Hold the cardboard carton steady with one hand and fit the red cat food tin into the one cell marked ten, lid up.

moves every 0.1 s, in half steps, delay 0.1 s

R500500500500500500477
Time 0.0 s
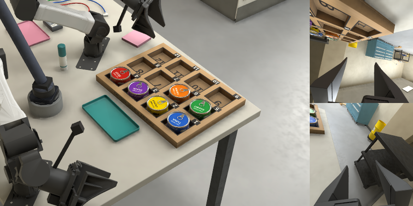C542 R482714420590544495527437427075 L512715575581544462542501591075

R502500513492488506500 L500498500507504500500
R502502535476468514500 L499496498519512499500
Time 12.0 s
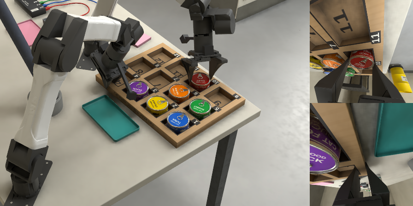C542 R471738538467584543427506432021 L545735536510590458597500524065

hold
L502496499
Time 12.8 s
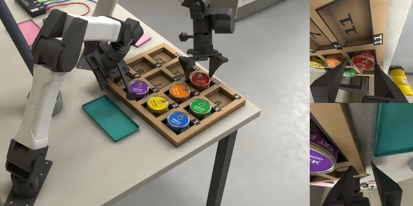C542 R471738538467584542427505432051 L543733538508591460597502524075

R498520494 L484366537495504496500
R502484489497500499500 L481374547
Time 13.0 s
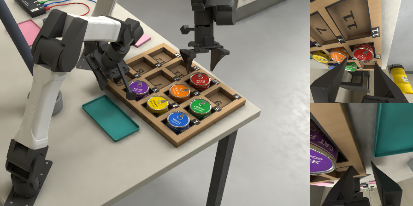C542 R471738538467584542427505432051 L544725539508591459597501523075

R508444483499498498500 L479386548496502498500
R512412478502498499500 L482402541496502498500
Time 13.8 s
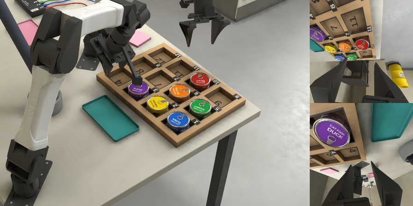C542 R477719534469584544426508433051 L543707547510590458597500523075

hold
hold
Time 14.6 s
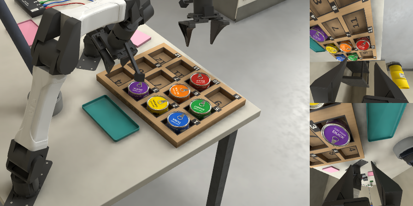C542 R478715531468585542426506433051 L542707547509591458597501523075

hold
hold
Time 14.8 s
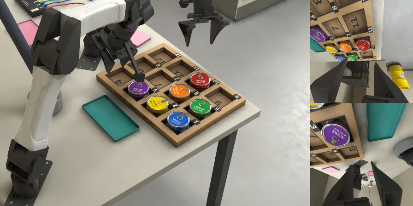C542 R478715531468585542426506433051 L542707547509591458597501523075

hold
hold
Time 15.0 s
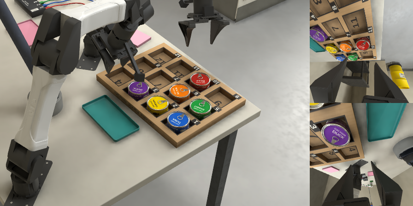C542 R478715531468585542426506433051 L542707547509591458597501523075

done
